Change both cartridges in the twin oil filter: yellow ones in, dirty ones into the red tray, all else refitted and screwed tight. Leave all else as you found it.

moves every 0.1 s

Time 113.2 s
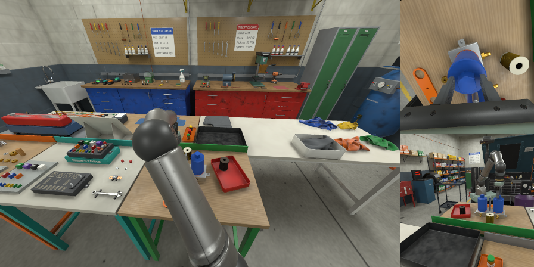C533 R462632397500600500519500598048e475545312

R500500500500441500500
R500500500500442500500
R500499500500442501500
R500500500500441500500
R500500500500441500500
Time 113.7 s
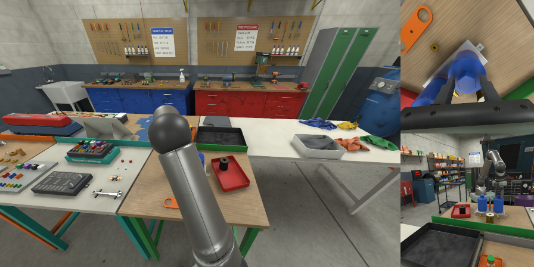C533 R462632397500600500420500560048e483542314

R500500500500441500500
R501500500500442500500
R500500500500441500500
R500500500500441500500
R500500500500441500500
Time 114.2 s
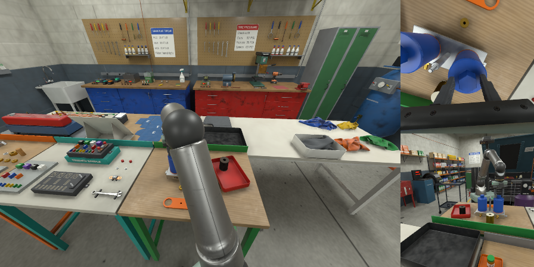C533 R462632397500600500411500454048e490541317

R500500500500441500500
R500500500500441500500
R500500500500441500500
R500500500500441500500e507500503
R500500500500441500500
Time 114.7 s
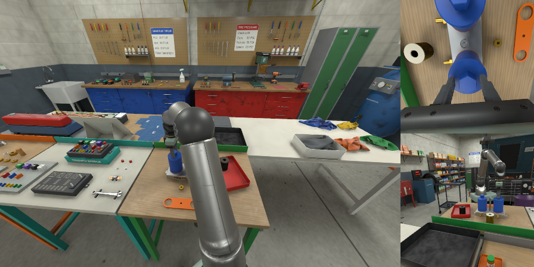C533 R462632397500600500503500400048e496541319

R499500500500441500500
R500500500500441500500
R500500500500442500500
R500500500500442500500
R500500500500441500500
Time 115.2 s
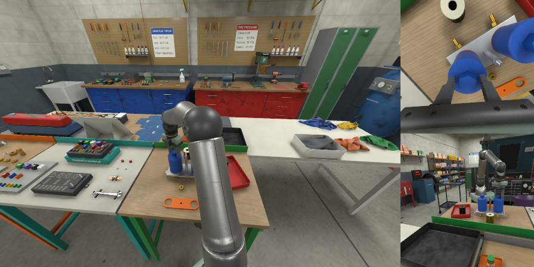C533 R462632397500600500591500459048e502542322

R500500500500443500500
R500500500500453501500
R500500500500467501460
R501500500500482500460
R500500500500494500464
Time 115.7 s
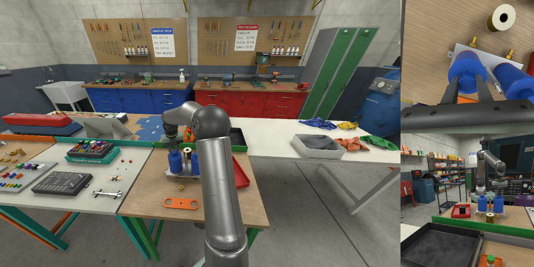C533 R462632397500600500595500531031e506542324

hold
R500500500500503500500
R500500500500515500500
R500500500500529500500
R500500500500543500500
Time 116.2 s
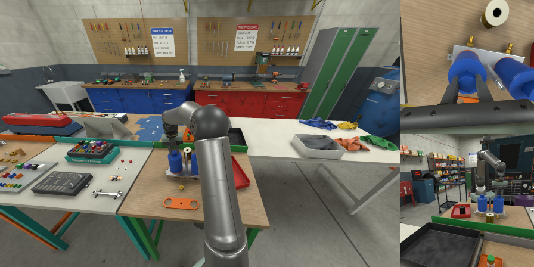C533 R462632397500600500598500518031e505542323

R500501500500554500500
R500501500500558500500
R500501500500558500500
R500501500500559500500
R500501500500559500500
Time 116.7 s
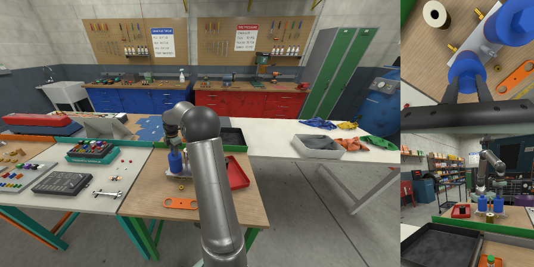C533 R462632397500600500557500418031e499541321

R500501500500559500500
R500501500500559500500
R500501501500559500500
R500501501500559500500
R500501501500559500500
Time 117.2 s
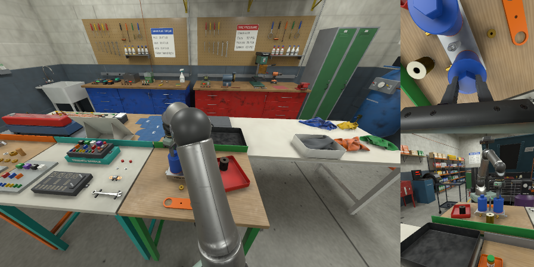C533 R462632397500600500460500408031e493541318

R500501501500559500500
R500501501500559500500
R500501501500558500500
R500501501500558500500e485503495
R500501501500559500500
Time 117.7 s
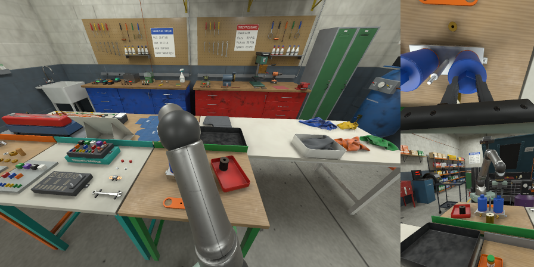C533 R462632397500600500400500495031e486542315

R500501501500559500500
R500501501500559500500
R501501501500559500500
R501501501500559500500
R501501501500559500500
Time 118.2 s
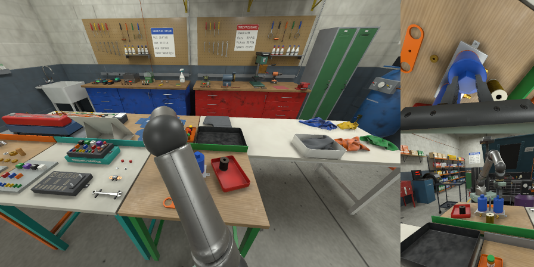C533 R462632397500600500463500593031e479544313

R501501501500559500500
R501501501500559500500
R501501501500559500500
R501501500500558500500
R501501500500557500500
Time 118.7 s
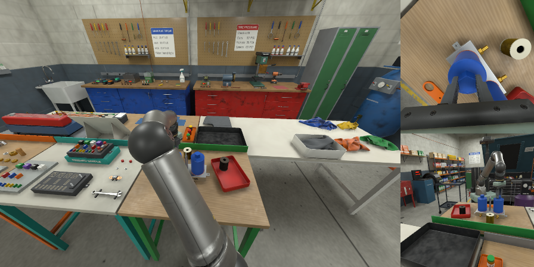C533 R462632397500600500559500581031e471547311

R501501500500549500500e483509497
R501501500500538500500
R500501500500521500500
R500501500500508500500
hold
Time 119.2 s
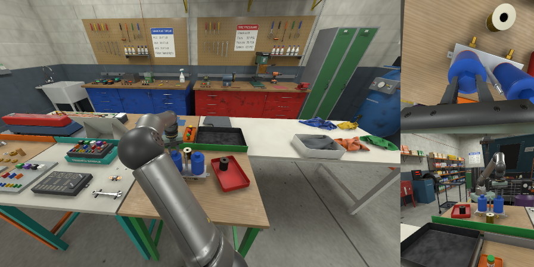C533 R462632397500600500595500530032e466550310

hold
R500501500500505500519
hold
hold
R500500500
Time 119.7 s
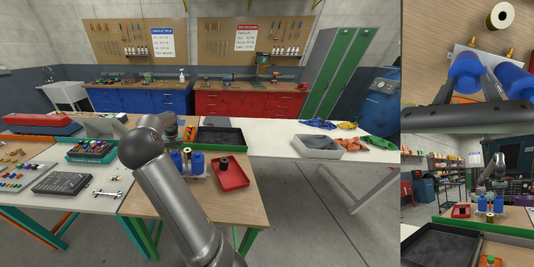C533 R462633397500600500596500527050e466550310

R500498500
R500495500
R500490500
R501484500
R506481500500502500500
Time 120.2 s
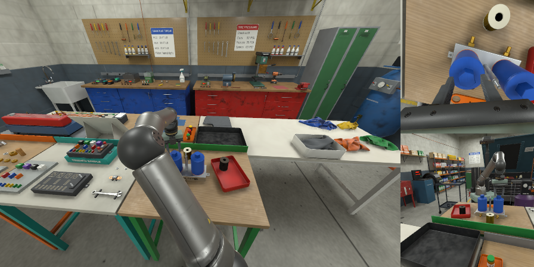C533 R462627397500600500597500526050e466549309

R517482499500505500500
R530484498500509500500
R543486496500512500500
R550490496500513500500
R552496496500513500500
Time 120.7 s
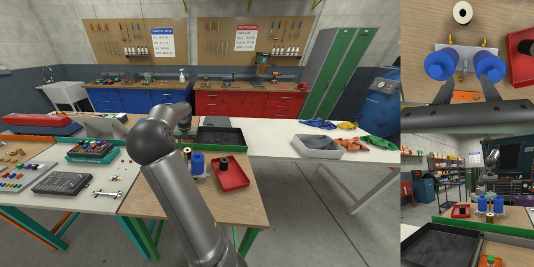C533 R480620395500600500600500509050e473543307

R545505496500512500500
R534514497499510500500
R521520498499507499500
R508523500500503499500
R501520500
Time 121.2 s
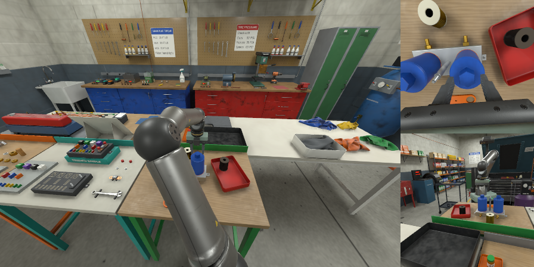C533 R496629394500600500600500493050e476543310

R500516500
R500509500
hold
hold
R500500500500500500460
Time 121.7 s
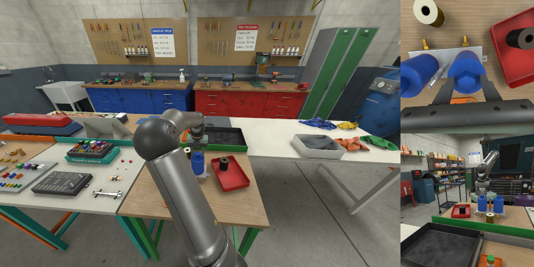C533 R496632394500600500600500493048e475544311

R500500500500500500460
R500500500500500500467
hold
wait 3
R500500500500483500500
R500500500500465500500
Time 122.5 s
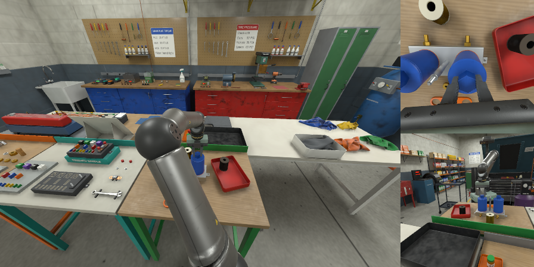C533 R496632394500600500600500502031e476544311

R500500500500451500500
R500500500500444500500
R501500500500441500500
R501500500500441500500
R501500500500442500500
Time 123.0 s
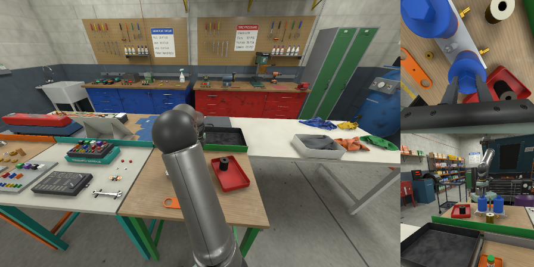C533 R496632394500600500539500592031e486539311

R501500500500441500500
R501500500500441500500
R501500501500441500500
R501500501500442500500
R501500501500442500500
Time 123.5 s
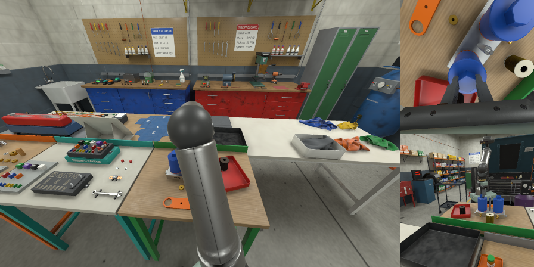C533 R496632394500600500443500582031e495537311

R501500501500441500500
R501500501500441500500
R501500501500442500500
R500500501500442500500
R500500501500441500500
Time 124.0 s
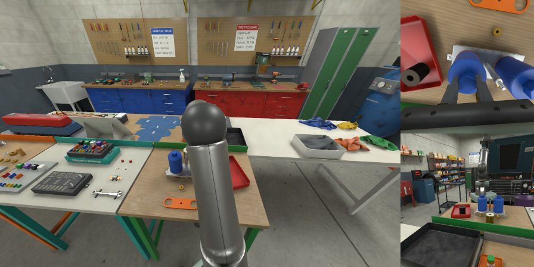C533 R496632394500600500404500474031e501536312

R500500501500441500500
R500500501500441500500
R500500501500441500500
R500500501500441500500
R500500501500441500500
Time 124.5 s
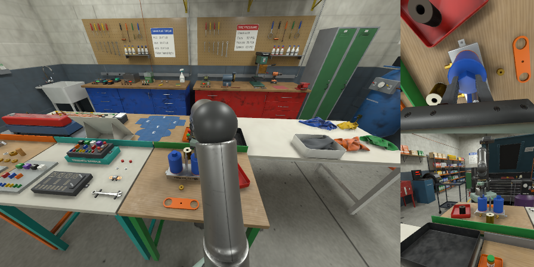C533 R496632394500600500482500402031e507535313

R500500501500441500500
R500499501500442500500e505500501
R500499501500442500500
R500499500500441500500
R500499500500441500500
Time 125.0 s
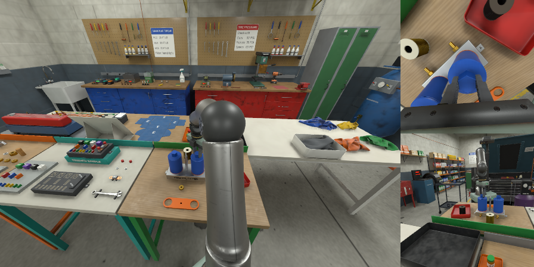C533 R496632394500600500574500433031e511535313

R500499500500443500500
R500499500500449500500
R500499500500459500500
R500499500500476500500
hold
